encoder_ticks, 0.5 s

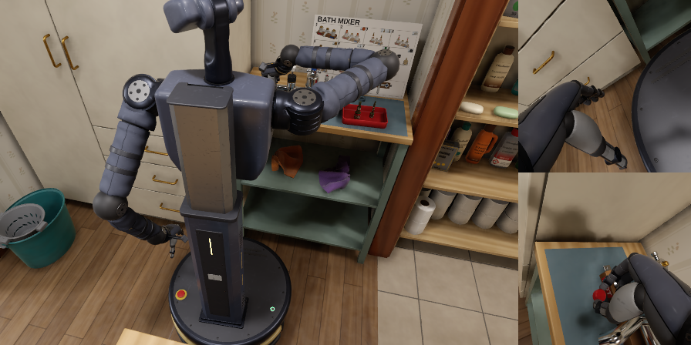R joints 101 47 -102 123 69 -53 45, 475 -82 935, 1 0 -100, 76 65 1, 8, tips 15 30 124, 16 61 125, 6 45 63, -10 42 56, -22 42 51. L joints -46 13 -13 74 51 14 -36, 68 242 408, 0 0 -100, -100 0 0, 96, tips 15 12 123, 21 -106 124, 4 -106 125, -13 -107 122, -28 -104 102. Torso joints 626. Base. Camera -770 -228 1673, 72 10 -68, 16 -99 1
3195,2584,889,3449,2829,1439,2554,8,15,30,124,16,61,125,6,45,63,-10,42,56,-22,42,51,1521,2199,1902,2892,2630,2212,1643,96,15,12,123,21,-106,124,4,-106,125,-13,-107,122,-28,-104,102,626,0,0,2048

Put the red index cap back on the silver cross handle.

3291,2538,954,3300,3044,1378,2398,0,17,44,120,18,48,121,6,45,62,-11,43,55,-21,41,51,1520,2199,1903,2894,2630,2211,1642,96,15,12,123,21,-106,124,4,-106,125,-13,-107,122,-28,-104,102,626,0,0,2048
